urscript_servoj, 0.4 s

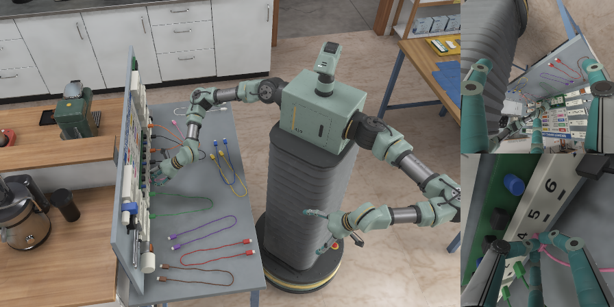R joints 24 66 -51 102 31 -82 -60, 495 -562 94, 55 -56 -62, -44 44 -79, 5, tips 0 -4 140, 14 3 144, -14 3 144. L joints 95 71 -96 122 -88 76 52, 384 230 285, -2 -53 -85, 88 39 -27, 142, tips 0 82 147, 71 -41 147, -71 -41 147. Torso joints 481. Base. Camera 1120 437 1491, -51 -43 -74, -61 79 -4
servoj([0.4242, 1.1565, -0.8931, 1.7767, 0.5339, -1.4257, -1.0493]) # right
rq_move(246) # right
set_thumb([0.000, -0.004, 0.140]) # right
set_index([0.014, 0.003, 0.144]) # right
set_middle([-0.014, 0.003, 0.144]) # right
servoj([1.6560, 1.2371, -1.6740, 2.1272, -1.5356, 1.3346, 0.9029]) # left
rq_move(0) # left
set_thumb([0.000, 0.082, 0.147]) # left
set_index([0.071, -0.041, 0.147]) # left
set_middle([-0.071, -0.041, 0.147]) # left
set_torso([0.481])
set_base([0.000, 0.000, 0.0000])

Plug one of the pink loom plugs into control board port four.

servoj([0.4203, 1.1607, -0.8920, 1.7827, 0.5311, -1.4256, -1.0436]) # right
rq_move(255) # right
set_thumb([0.000, -0.008, 0.139]) # right
set_index([-0.002, -0.003, 0.134]) # right
set_middle([0.001, -0.002, 0.134]) # right
servoj([1.6573, 1.2407, -1.6733, 2.1329, -1.5367, 1.3342, 0.9057]) # left
set_base([0.000, 0.000, -0.0001])
